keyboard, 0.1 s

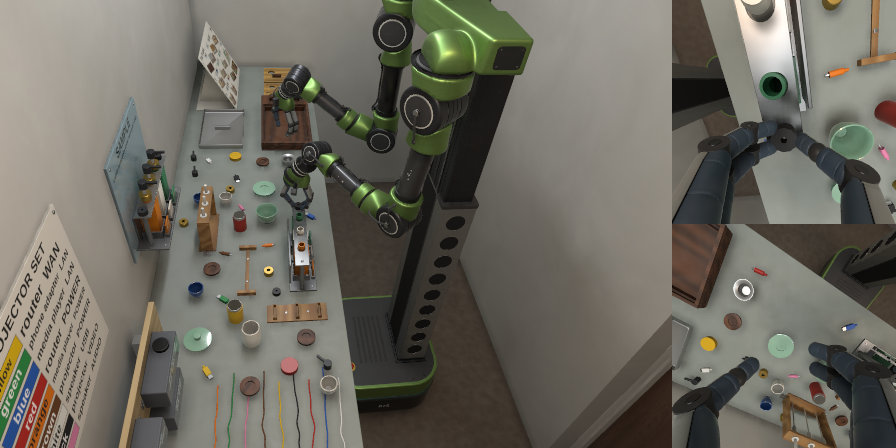R -124 1012 1559, -1 100 0, 67 0 -74, 53, tips 0 -36 145, 12 35 147, -12 35 146. L -54 1138 1275, 6 100 -2, -98 7 16, 17, tips 0 19 143, 12 -16 145, -12 -13 145. Base. Camera 1288, 5 69 72, 100 -7 0

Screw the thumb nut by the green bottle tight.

R> x1 L> x13 thumb 0 11 5 index 0 -9 4 middle 0 -9 4
